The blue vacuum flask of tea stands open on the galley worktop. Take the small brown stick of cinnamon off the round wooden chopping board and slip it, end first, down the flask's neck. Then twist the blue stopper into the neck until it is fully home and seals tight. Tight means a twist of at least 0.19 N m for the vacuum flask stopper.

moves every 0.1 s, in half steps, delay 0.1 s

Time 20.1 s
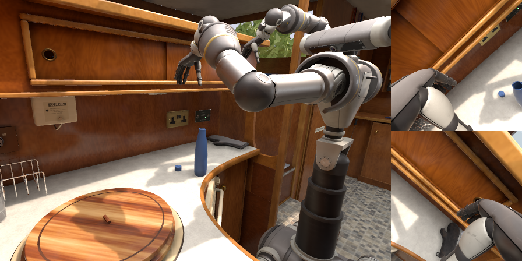C514 R564482521500600500433500574081t513490603i518589604m503590605r489590602l476588586e650438543 L497506461500600500567500426081t513510603i518411604m503411605r489410602l476412586e537508384

hold
E490497
E465491
E435484
E415479
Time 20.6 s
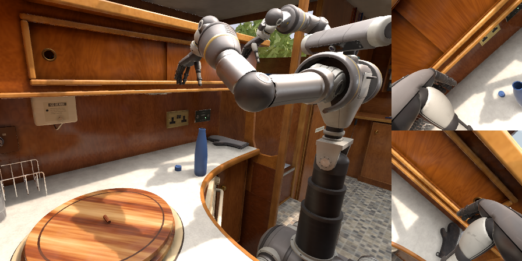C514 R564482521500600500433500574081t513490603i518589604m503590605r489590602l476588586e650438543 L497506461500600500567500426081t513510603i518411604m503411605r489410602l476412586e537508384

E415479
E439484
hold
hold
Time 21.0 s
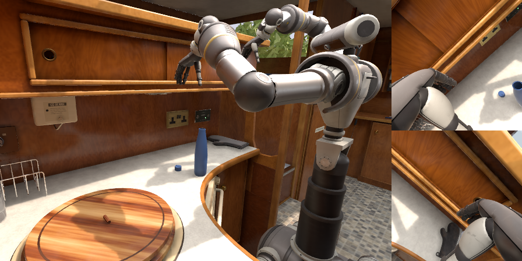C514 R564482521500600500433500574081t513490603i518589604m503590605r489590602l476588586e650438543 L497506461500600500567500426081t513510603i518411604m503411605r489410602l476412586e537508384

hold
hold
hold
hold
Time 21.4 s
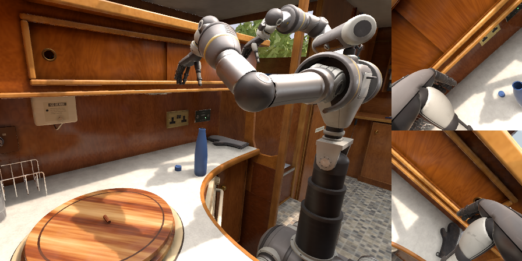C514 R564482521500600500433500574081t513490603i518589604m503590605r489590602l476588586e650438543 L497506461500600500567500426081t513510603i518411604m503411605r489410602l476412586e537508384

hold
hold
Li501500500r500511501l500503502
Lm501500500r500539494l501520506
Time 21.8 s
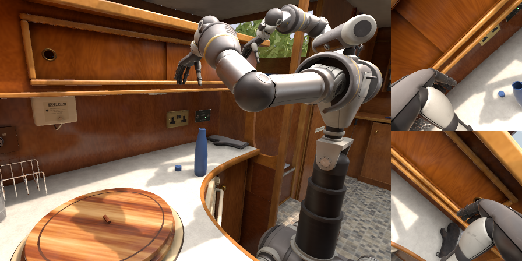C514 R564482521500600500433500574081t513490603i518589604m503590605r489590602l476588586e650438543 L497506461500600500567500426081t513510603i518411604m503411605r489410602l476412586e537508384

Li502500500m502500500r501552474l505547495
Lr502542458l506552471
Lr502520460l504534461
Lr500504478l501510471
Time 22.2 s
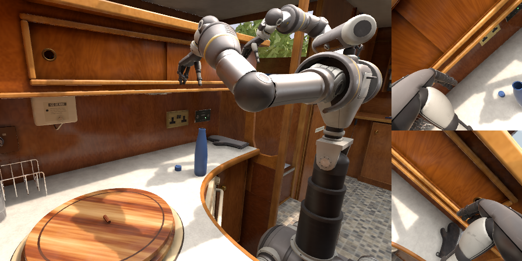C514 R564482521500600500433500574081t513490603i518589604m503590605r489590602l476588586e650438543 L497506461500600500567500426081t513510603i520411604m505411605r491465570l482465573e537508384

Lr500500492l500499487
R500500498 Lt500499500i500503501m500501500r500500497l500499495
R486500470 L484522481500490500500t500496501i500507501m500504500
R467502429498500502500 L462552455498474500500t500493501i500510501m500508500
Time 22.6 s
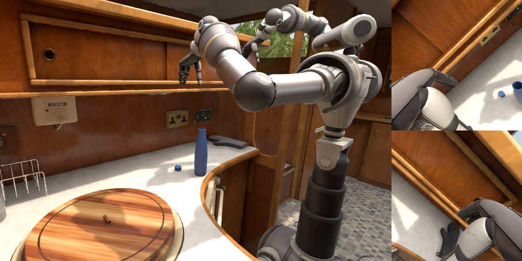C514 R563482520500600500433500574081t513490603i518589604m503590605r489590602l476588586e649438543 L497507460499600500568500427081t513510603i520413605m505411605r491466556l482467551e537508384

R451508404498502502500 L446572438498464500500t500491501i500511500m500510500
R449512400497502505500 L445572432498462500500t500489501i500510500m500511500
R456532415494502509500e438516458 L449570433498464500500t500489500i500510500m500511500
R460560437491504514500e435542493 L450570437498464500500t500489500i500511500m500511500
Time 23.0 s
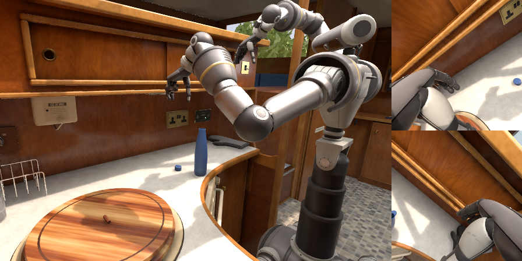C514 R553484500497600498434499575081t513490603i518589604m503590605r489590602l476588586e637437532 L486522447500600499584500446062t513499605i520426605m505423605r491467555l482468551e539527387

R464586467486508519500e442558524 L446572438498464500500t500490500i500511500m500511500
R469600490484508522500e451574549 L444574438496464501500t500490500i500504500m500510500
R478606504484508524500e451594561 L448572437496464501500t500496500i500504500m500505500
R482606510484508524500e460602563 L450570437498464500500t500497500m500504500
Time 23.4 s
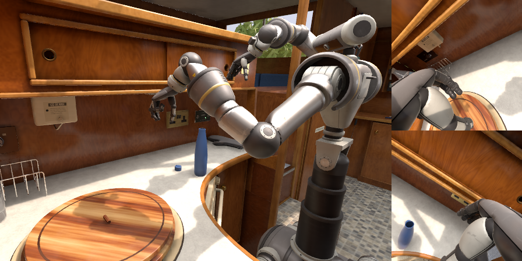C514 R545504493482598488438498579081t513490603i518589604m503590605r489590602l476588586e624449535 L474538433501600498596499471038t513487605i520436606m505436605r491467555l482468551e545538386

R482606510484508522500e464608552 L448570437498464500500i500501500m500501500
R479608508486506521500e467624548 L446570436498462500500t500491499i500505499m500505499r500500499l501500499
R479608508486506521500e474644544 L448570435498464500500t500498500i500501500m500501500r500499500
R482608510484508524500e485642534 L448572437496464501500t500499500i500499500
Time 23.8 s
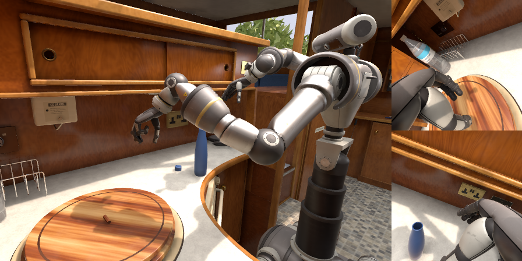C514 R540527495465591479443497582081t513490603i518589604m503590605r489590602l476588586e616474548 L462553418502600498600498500030t513482604i520440605m505440605r491466555l482468550e548543386

R482610510484510524500e494620522 L449570439496464503500i500498500r500500501
R479608508486508521500e500598510 L448568437498464502500
R479608508486508521500 L448572435498464500500
R480608510484508524500 L446568438498464500500
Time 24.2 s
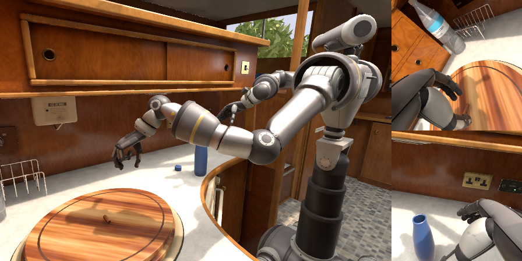C514 R536551496449581472449498586081t513490603i518589604m503590605r489590602l476588586e614501553 L451569404502600496596499527032t513483605i520439605m505439605r492466556l482468550e547544389

R484602510486506521500 L452564445498466502500
R485588505490506519500e497544486 L457556450498470502500
R486576503491506514500e467468468 L462548455498476502500
R491544504494504509500e465446470 L476528472498486502500
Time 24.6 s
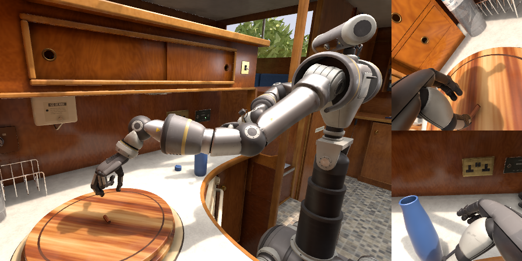C514 R532573498436569467454500589081t513490603i518589604m503590605r489590602l476588586e615517552 L441583392503600496587499550032t513483605i520439605m505439605r492466556l482468550e540542397

Re485472487
hold
L500496502500500500500
R498500500
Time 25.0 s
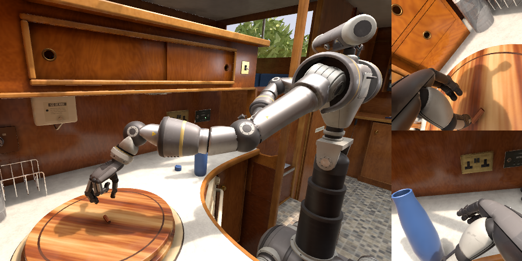C514 R531576498434567466455500589081t513490603i518589604m503590605r489590602l476588586e610510548 L439585390503600496585500553032t513483605i520439605m505439605r492466556l482468550e537540401

hold
L502502500500498500500t500497500i500501500m500502500
L502518500500488500500m500501499
L502536498500480500500t501488498i500505500m500505499r500500499l500499499
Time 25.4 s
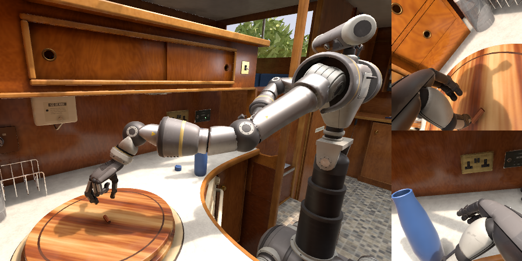C514 R531576498434567466455500589081t513490603i518589604m503590605r489590602l476588586e610510548 L439586389503600496584500555030t513482605i520439605m505440605r492466556l482468550e537540401

L500544498500476500500t500499500i500502500m500501500r500500499l500499500
L500542498500476500500t500493499i500502500m500503500
L502534500500484500500t499504501i500499501m500499501r500500501l500500501
L502524500i500499500
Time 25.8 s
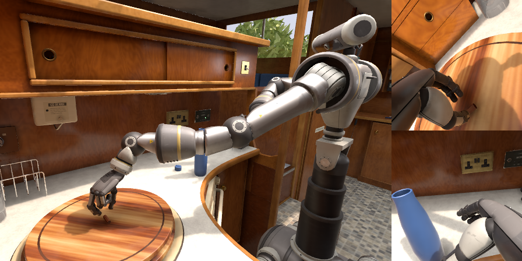C514 R531576498434567466455500589081t513490603i518589604m503590605r489590602l476588586e610510548 L439595389504600497573500568021t513476604i520442605m505443605r492466555l482467550e534539408

L500522500
L500520500
R500500500 L500512500t500501500
hold
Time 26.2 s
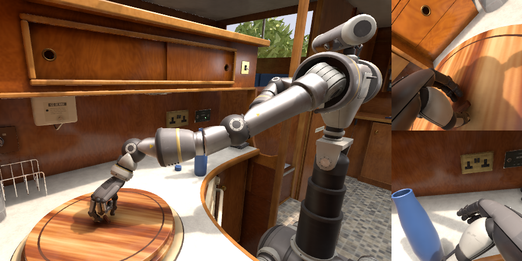C514 R531576498434567466455500589081t513490603i518589604m503590605r489590602l476588586e610510548 L439600389504600497572499569025t512479605i520441605m505442605r492466556l482467550e532539411

hold
hold
hold
hold
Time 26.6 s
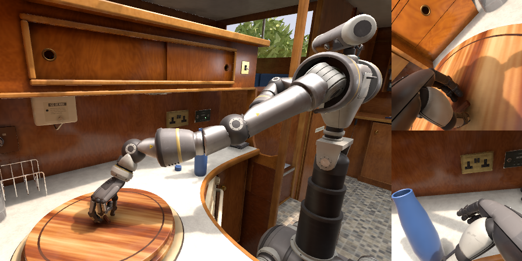C514 R531576498434567466455500589081t513490603i518589604m503590605r489590602l476588586e610510548 L439600389504600497572500569026t512480605i520441605m505442605r492466556l482467550e532538412

L500502500
L500506500
L500506500
L500506500
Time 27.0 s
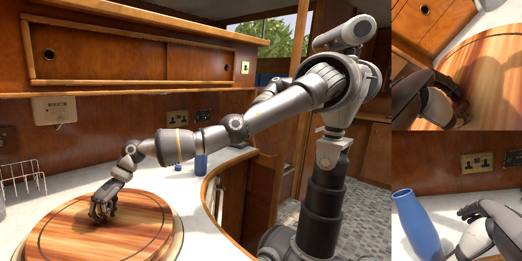C514 R531576498434567466455500589081t513490603i518589604m503590605r489590602l476588586e610510548 L439601389504600497572500569026t512480605i520441605m505442605r492466556l482467550e532538412

L500506500
L500506500
L500508500
L500510500
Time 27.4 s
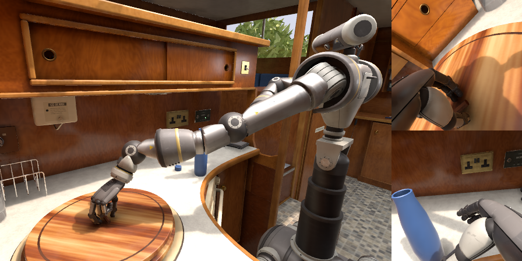C514 R531576498434567466455500589081t513490603i518589604m503590605r489590602l476588586e610510548 L439601389503600497572500569026t512480605i520441605m505442605r492466556l482467550e531537413

L500502500t501500500
hold
hold
Li501500501
